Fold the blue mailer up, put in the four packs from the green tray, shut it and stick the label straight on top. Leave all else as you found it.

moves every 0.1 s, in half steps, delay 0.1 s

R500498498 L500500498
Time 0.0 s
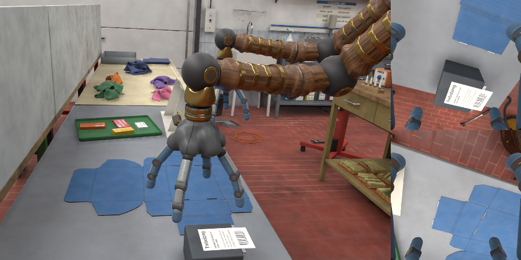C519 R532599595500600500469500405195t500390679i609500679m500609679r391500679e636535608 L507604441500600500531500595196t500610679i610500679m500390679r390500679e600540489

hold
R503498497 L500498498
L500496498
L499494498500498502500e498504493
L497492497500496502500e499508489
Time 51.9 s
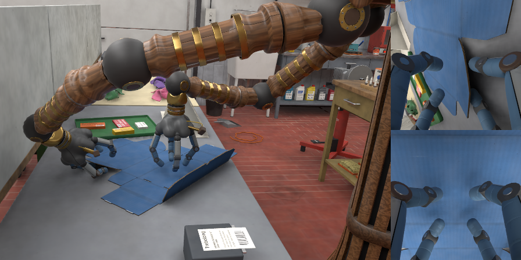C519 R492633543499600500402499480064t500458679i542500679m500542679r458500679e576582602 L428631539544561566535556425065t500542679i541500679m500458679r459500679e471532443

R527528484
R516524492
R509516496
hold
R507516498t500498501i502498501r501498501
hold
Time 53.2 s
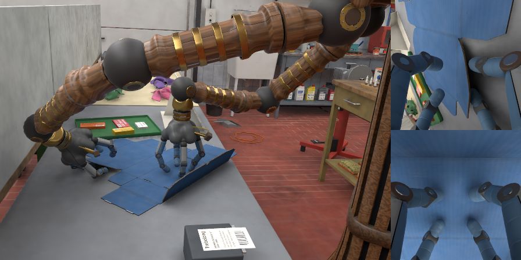C519 R496636540500600501402500480063t500460679i541500678m500542679r458501679e579585600 L428632539544561566535556425065t500542678i541500679m500458679r459500679e471532443

Ri504497501 L505496503t500500501
Rr502496500 L516494512507506506500
Rr502496500 L525490523516514512500t500500501
Rt500496502i504498502 L531486526521516514500
Ri504498502 L532482522526516511500
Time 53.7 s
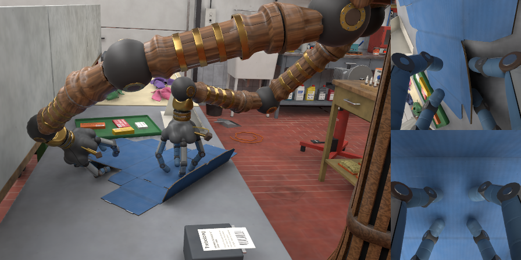C519 R496636540499600500402499480063t500459678i541499678m500541679r459500679e580585600 L431631541545559567528561426065t500541679i541500679m500458679r458501679e471532442

Ri505498502 L531478516529516509500
Rt500495502r499499501 L534476512529514509500
L535472507530514512500r502497500
Ri505499502r499500501 L537472501530514513500r503497500
Rr498501501 L541476494527514515500t500499499
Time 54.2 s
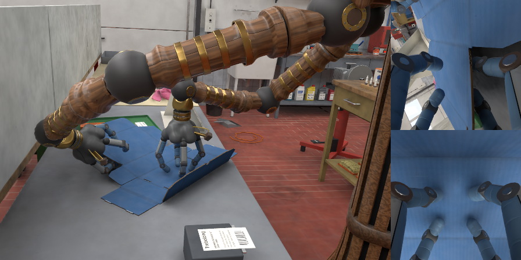C519 R496636540500600500402500480063t500459679i541499679m500541679r460498679e580585600 L439625545549546574511581442066t500543680i541500679m500458679r457501679e473538435

L541480483525514516500t500498499
Rt500495502i506499502m501502501r498502501 L541484475524514518500
Rr497502501 L540488473524514520500t500497499
Ri506500502 L536492472521514522500r502500499
Rr496503501 L532492471519512521500
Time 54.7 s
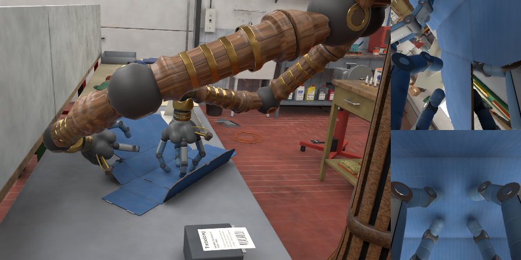C519 R496636540500600500402500480063t500459679i541499679m500541679r460498679e580586600 L449620541551537577488592463066t500543679i541500679m500458679r458499679e478542422

Rt500494502 L528492472517512523500t500498499
Ri506501502m499502501 L525492475514512526500
Rr496502501 L524492477514514528500r502500499
Rm499503501 L525494475512514528500
Ri506502502r495502501 L525498475509514529500
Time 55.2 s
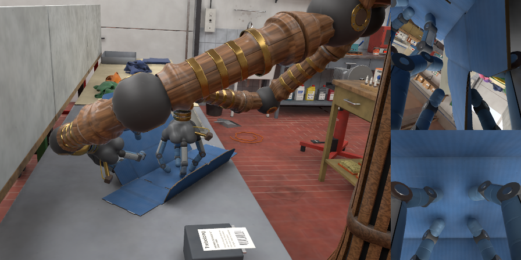C519 R497636540500600500402500480063t500459679i541499679m501541679r459499678e580586600 L456618534551537577462591482064t500541678i541500679m500458679r457500679e482544411

Rr495502501 L526502478507514529500
L526510478507514529500t500499500
Rm499503501 L526516480505514530500r504499499
Ri506502502r496502502 L523524481503514532500
L517532480501516531500
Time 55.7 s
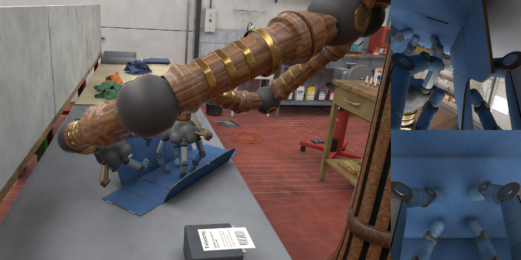C519 R497636540500600500402500480063t500459679i541499679m500541679r458500678e580585600 L462620528549545574436577496064t500541678i541500679m500458679r457501679e486543402

Rt500493502i506503502r497501502 L501536478499516531500t500501500
Rm498504501 L485534478497516530500r506498498
Ri507503502 L481530477495514528500
L485526478496512526500
L488524481498510524500r506498498
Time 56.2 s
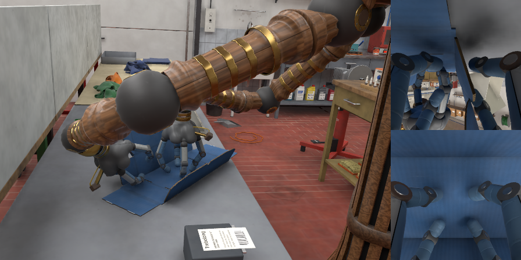C519 R497636540500600500402500480064t500458679i541499679m500542679r458501679e580585600 L461629522545558568418556506065t500542678i541500679m500458679r457501679e486540400

Rm499503502 L492520484499506522500
Ri506504502 L495514486499504514500r507497498
Rr497500502 Li507505502
Li509506502
Li511507503r507496498
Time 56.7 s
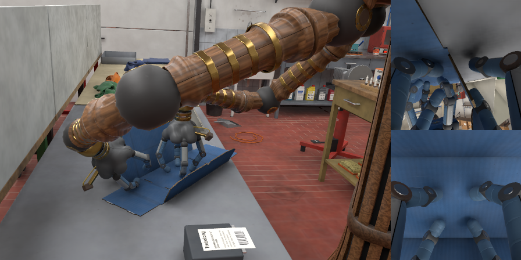C519 R497636540500600500402500480065t500458679i543500679m500542679r458501679e580585600 L459632520540565565411544510065t500542678i534493677m500458679r457501679e486538399

R504514501 Li513507503r507496498
R504494501i505502502 Li514508504r507496498
R505470505498500501500t500495502e490480522 Li516509504
R515450522492500508500t500502500i500499500m500500499r500499500e514478553 Li517510504r507496498
R529442542482498514500t500505499i496498499m501498499r502499499e555498561 Li517511504
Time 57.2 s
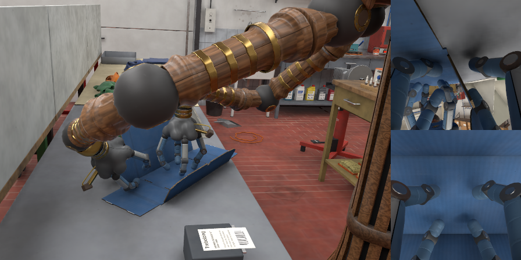C519 R497632541498600499402498480072t500452681i547502681m499544680r456501680e579584602 L458632519540565564411545510065t500542678i536493677m500458679r459500679e485538399

R536446556477498517500i495498499e584518552 Li517512504
R536454564477498517500t500503499i496499499r502500499e595526542 Li518512503
R535462568477498517500e599528533 Li518513503
R530470571479496518500 Li518514503r504496498
R529476573479496518500 Li519515504r503496499
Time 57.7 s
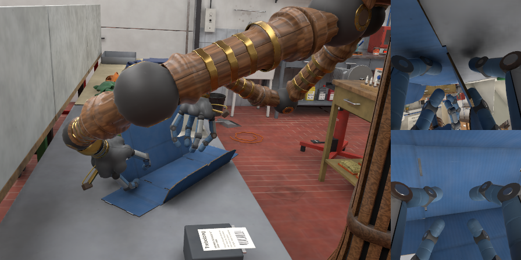C519 R505619557482596479405477480065t500458679i542500679m500543679r458500679e602589615 L458632519540566564411545509065t500542678i538494678m500458679r461500678e485537399

R529482575479498518500m500499500 Li519516504r502496499
R526488577479498518500 Li520517503
R524494578477498517500e584518492 Li520517503r501496499
R521500581477496519500 Li521518503
R519508581476496521500 Li521519503r500495499
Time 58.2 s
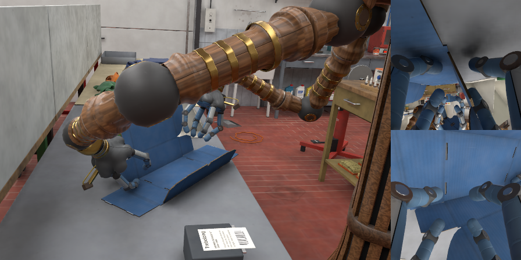C519 R512615577466585459411457485064t500458679i542500679m500542679r458500679e629596615 L459631519540566564411545509065t500542678i539496678m500458679r461501678e485537399

R515512574474498520500 Li522520503
R507518564474498520500e529524458 Li523521503r499495500
R500524549474496522500e512522458
R491528535474496522500 Li524521503r499495500
R483530518474498520500 Li524521503r499495500
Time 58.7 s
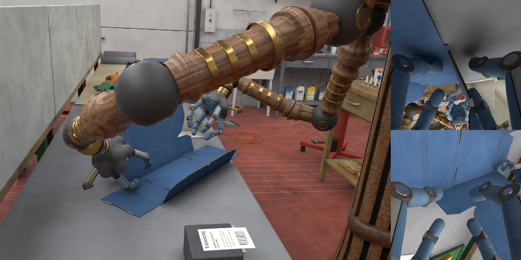C519 R513619594452563439423436495064t500458679i542500679m500542679r458500679e642602604 L459631519540566564411545509065t500542678i539497678m500458679r460501678e485537399

R475534500476498521500 Li525522503r499495500
R464536479476498523500 Lr499495500
R463532468479498519500 Li526523503r499495501
R479518478487500511500 Li527523503r498494501
R496504493
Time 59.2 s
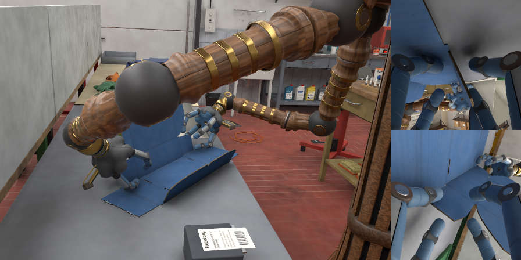C519 R505627590444537426436423509064t500458679i542500679m500542679r458500679e637606597 L459631519540565564411545509065t500542678i539498678m500458679r458500679e485537399

Li528524503
hold
Li529525503
Re489504493 Lr500495500
R500498500e482508479 Li530525503
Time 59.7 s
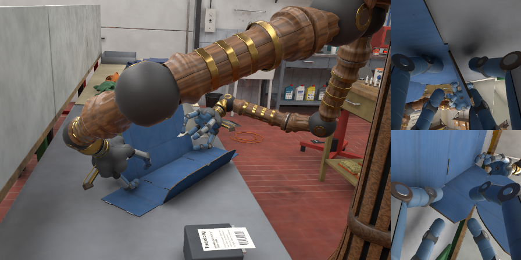C519 R505627590443536426437423510064t500458679i542500679m500542679r458500679e637606595 L459631519540565564411546509065t500542678i539498678m500458679r458500679e485537399

Re480510474
Re480508474 Li531526503
Re481506477
Re482506479 Lr500495499
Re484506482 Li532526502
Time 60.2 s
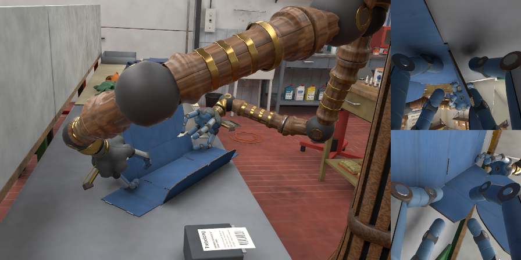C519 R504627590444536426437423510064t500458679i542500679m500542679r458500679e633609588 L459631519540565564412546509065t500542678i539499678m500458679r458500679e485537399

R500500498e483504484 Li532527502
Re485502486 Li533527502
Re485502486
Re486502488 Li533527502
Re486502490 Li534527502r501495500
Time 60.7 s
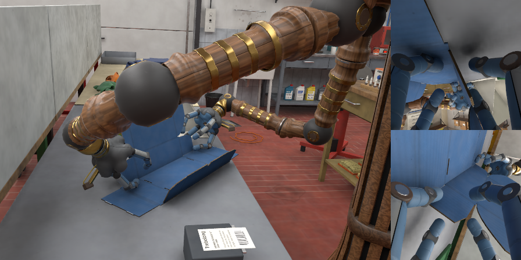C519 R504627590444536426437423510064t500458679i542500679m500542679r458500679e629610582 L459631519540565564412546509065t500542678i540499678m500458679r458500679e485537399

Re486502490
hold
Re488502491 Li535528502
hold
Re488500491
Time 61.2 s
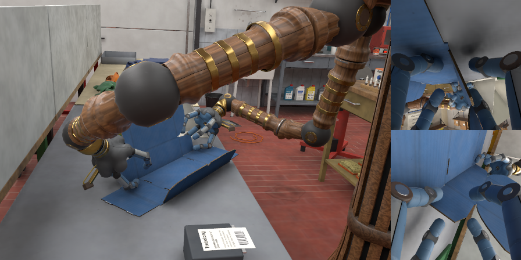C519 R504627591444536426437423510064t500458679i542500679m500542679r458500679e626611579 L459631520540565564412546509065t500542678i540499678m500458679r458500679e485537399

Li536528502r501495499
Re487500493
hold
Re489500493 Li537528502
hold
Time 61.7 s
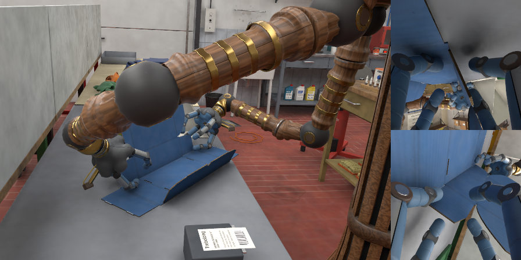C519 R504627590444536426437423510064t500458679i542500679m500542679r458500679e624611576 L459631520541565564412546509065t500542678i540499678m500458679r458500679e485537399

Re489500493
Li538528502
R500500498e487500493
Re487500493 Li538529501r501495500
Li539529501
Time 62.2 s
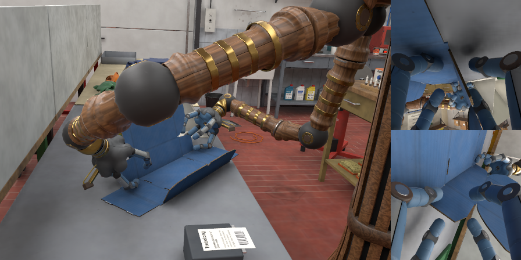C519 R504627590444536426437423510064t500458679i542500679m500542679r458500679e622611574 L459631520541565564412546509065t500542678i540499679m500458679r458500679e485537399

Re491500496
hold
Re489498493 Li539529501
hold
Re487500493 Li539529501
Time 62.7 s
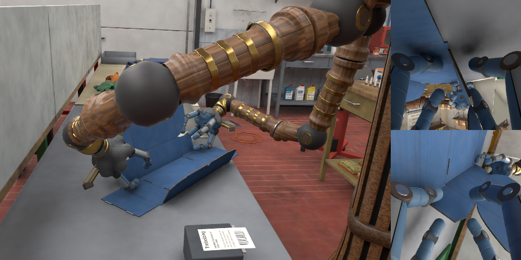C519 R504627590444536426437423510064t500458679i542500679m500542679r458500679e620611572 L459631520541565564412546509065t500542678i541500679m500458679r459500679e485537399

hold
Re489500495 Li540529501
Lr500495499
Re487498493
hold
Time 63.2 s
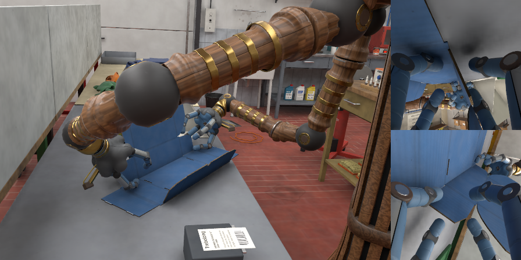C519 R504627590444536426437423510064t500458679i542500679m500542679r458500679e618611570 L459631520541565564412546509065t500542678i541500679m500458679r459500679e485537399

Re487498493 Lr500495500
R516496494502500500500 Li541529501
R541490477505502505500
R554486466508504510500
R553486453508502510500 Lr500496500
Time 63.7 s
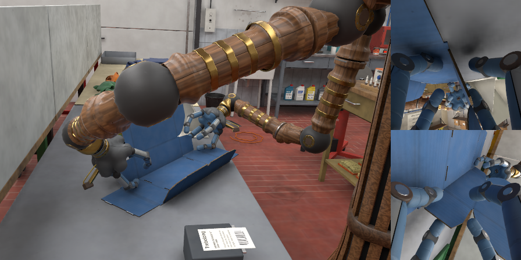C519 R510626587442537428439421509064t500458679i542500679m500542679r458500679e621612566 L459631520541565564412546509065t500542678i541500679m500458679r458500679e485537399

R542484445506500508500
R527484441507500506500
R511486439509500504500 Li542527501
R497486437510502500500 Li542526501
R482490438511502499500r502500499 Li542525501r500497499
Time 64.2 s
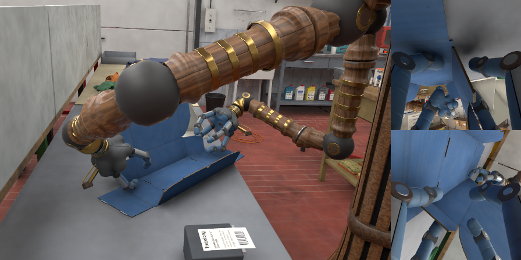C519 R518622572439540432443418502064t500458679i542500679m500542679r457500679e640614558 L459630519541565564411546510065t500542678i541503679m500458679r458499679e485537399

R471494441511504499500 Lr500498499
R461498449509508496500 Li542524501
R455502458506510491500
R452504468502512490500 Li542523502
R452506478502512492500 Lr502497500
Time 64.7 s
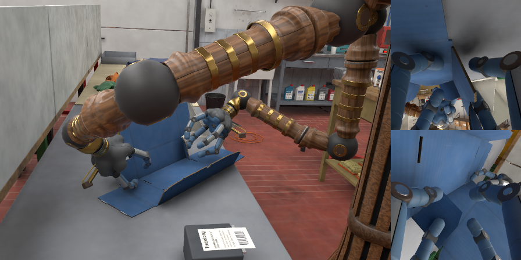C519 R509621559437549439440420499064t500458679i542500679m500542679r459499678e643614556 L459630519540566564411545510065t500542678i541502679m500458679r457500679e485537399

R479502493503504497500r500502501 Li542523502
R523494508503494503500r499502501 Li542522502
R552492525505486505500r498502501 Li542522502r504496499
R558492539509484506500 Li542521502
R550496556511484507500 Lr504495499
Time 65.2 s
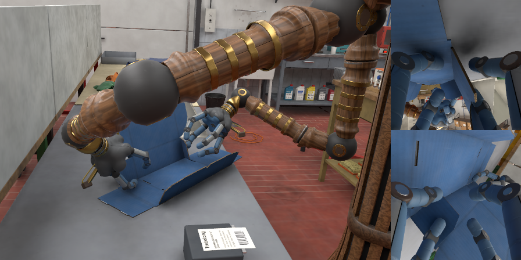C519 R510621560438552441439421494064t500458679i542500679m500542679r460501679e642614556 L458630519540566564411545509065t500542678i542502679m500458679r456501679e485536399

R540500565513482507500r499500500 Li541520502r504495499
R548500557516480510500r499499500 Lr505495499
R573494530519480515500 Li541519503
R593488506520480517500
R599484491518480519500e576494484 Li541519503
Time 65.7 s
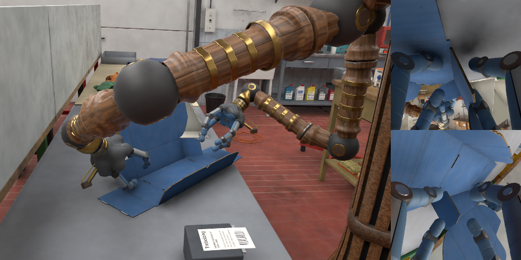C519 R524620572442554439449418475064t500458679i542500679m500542679r458500679e644614556 L458630519540566564411545509065t500542678i542501679m500458679r457499679e485536399

R597486483518480519500
R591488473518480519500 Li540518503r504497498
R579492462518480519500 Lr505497498
R560498449518480519500e586476484
R530508435518480519500e574478493 Li540517503
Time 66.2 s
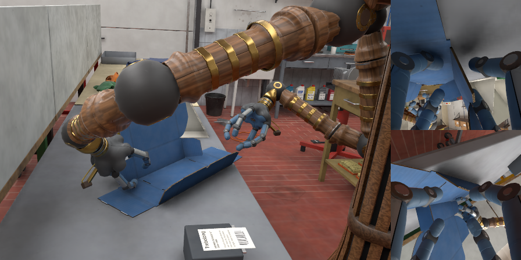C519 R551617565443556439473418450064t500458679i542500679m500542679r458500679e668610550 L458630519540566564411545510065t500542678i542502679m500458679r458500679e485537399

R497522427518480519500
R484522440513486514500
R491510471507494506500 Li540516503
hold
Li539516503
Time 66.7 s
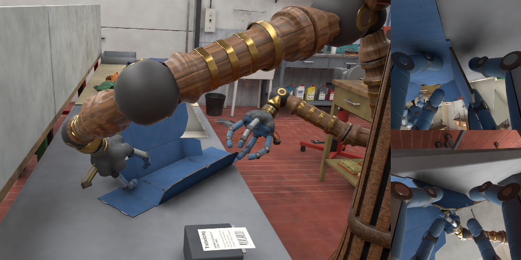C519 R551621551444557439489422438064t500458679i542500679m500542679r458500679e680606549 L458630519540566564411545510065t500542678i542501679m500458679r458499679e485537399

Lr505498498
hold
hold
R498500501 Li539515504
hold
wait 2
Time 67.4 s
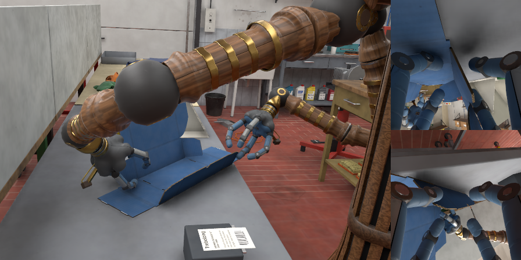C519 R550621552444556439489422438064t500458679i542500679m500542679r458500679e679607549 L458630519540566564411545510065t500542678i542501679m500458679r458499679e485537399

R479500511500506500500 Li538515504r505499499
R457500522500512500500 Li538514504
R446498526
R443498521
R441498506
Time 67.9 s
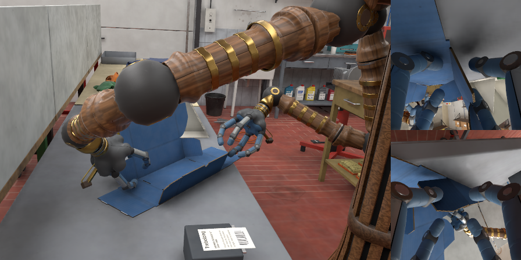C519 R541620556441556442486422439064t500458679i542500679m500542679r458500679e672609550 L458630519540566564411545510065t500542678i542501679m500458679r458500679e485537399

R438498491 Li538514504
R443498472
R449498455
R455500441500502502500t500500499 Lr504498498
R454500435t500501499
